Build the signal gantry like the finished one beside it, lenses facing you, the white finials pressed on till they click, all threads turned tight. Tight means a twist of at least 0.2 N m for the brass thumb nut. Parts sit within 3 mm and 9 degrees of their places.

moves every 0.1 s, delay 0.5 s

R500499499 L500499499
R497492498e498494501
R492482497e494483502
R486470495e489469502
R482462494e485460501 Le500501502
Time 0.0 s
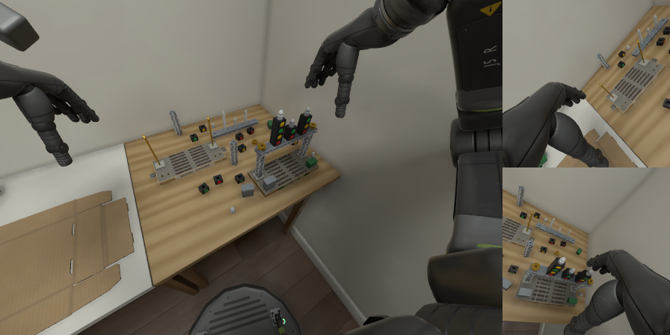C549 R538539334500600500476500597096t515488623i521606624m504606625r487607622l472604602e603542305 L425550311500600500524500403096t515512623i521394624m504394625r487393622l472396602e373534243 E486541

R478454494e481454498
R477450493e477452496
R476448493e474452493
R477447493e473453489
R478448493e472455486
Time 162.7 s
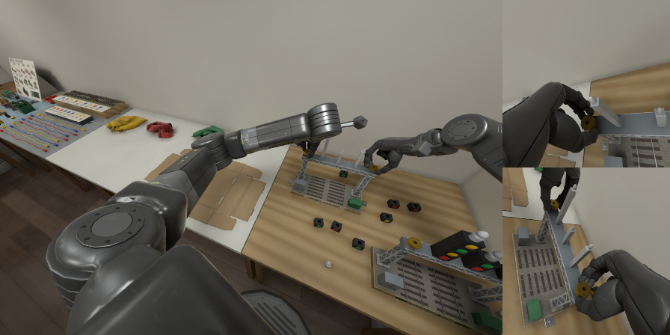C546 R595603346493600500469498595020t514529624i524564625m506563625r490540566l479539560e606556247 L547603368507600502497503400020t516470624i524436625m506435625r490460565l479461559e468579342 E540543

R499497500501539500500t505517495i498491497m500494498r500500497l500500498e484485518 L501497502500539499500t498474489i499511496m501510496l500500498
R499497500500540500500t505515496i498493498m500495499l500500498 L501497501500540499500t497476491i499510497m501509497r500499497l500500498
R499497500500541500500t504512497i499495498m501497499r500501497l500501498 L501497501500540499500t497479492i499508497m500508497l500499498
R499498501500541499500t504510498i499496499m501498499l500501498 L501498501500540499500t496482493i499506498m500507497
R499498501500535499500t504509498m500499499 L501498500500534498500t496484494i499505498m500506497r499499499
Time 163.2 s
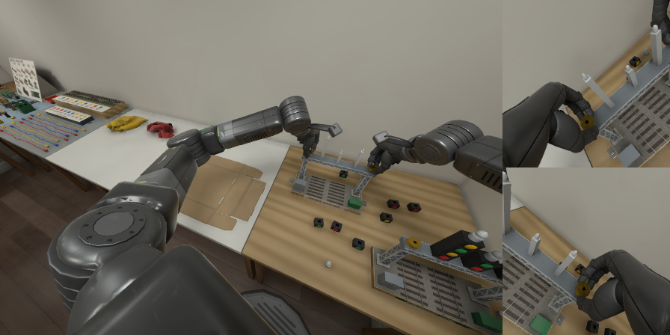C546 R595604346495600505534497594015t513531623i524563625m505560624r490540561l479539555e609545244 L547604368506600497435502424016t519468624i523438624m505437624r490460561l479461555e452576344 E540543

R499498500500520500500i499497499r499501499l500501499 L501498500500520498500t496486495m500505498l500499499
R500498500 Lt496483494i499506498m500507497r500499499
Rt505512497i500496499m500497499r499501499l500501499 Lt497477491i498510497m500510496r500499499l500499499
Rt505516495i500494498m500495498r500502499 Lt498473489i498512496m500512495r500498499
R500499499t505518495i499493498m500494498 L500499499t498472488
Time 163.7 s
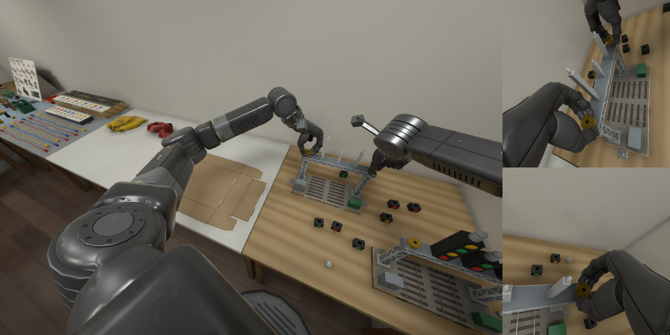C546 R595604346500600507586497550018t513529624i523563625m506561625r491541557l479540552e600541254 L547604368503600493402502482017t518468624i524437624m506436624r490459557l479460552e450575344 E540543

Lt498471488i498513496m499514495
Ri499493498
Lm500514494
Rt505516495m500495498 Lt499473488
R501498500500498500500t502508498i499496499m500498499 L501498500500498500500t499486495i499506498m500507497
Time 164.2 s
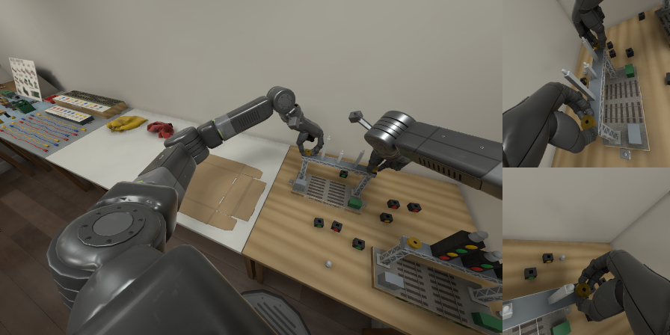C546 R595604346500600507591497541017t513530624i524563625m506561624r490543556l478542551e596541257 L547604368504600493400503494016t517468623i523438624m506436624r490457556l478459551e451575344 E540543

R501498501500494500500t500499500i499500500m500501500 L502498500500494501500t501500500i500499500m499500500
R501498501500482500500i500501500 L502497501501482501500t500501500m499499500
R501498500500467501500t500499500i500502500m500502500 L501497501501466501500t500501500i500498500m500498500
R502498499500457501500t501499500i500503500m500502500e527501473 L501497500500455500500t500500499i500498500m500497500
R503497499500453501500t500499500m500503500 L501497498500453500500t500500499i500498500
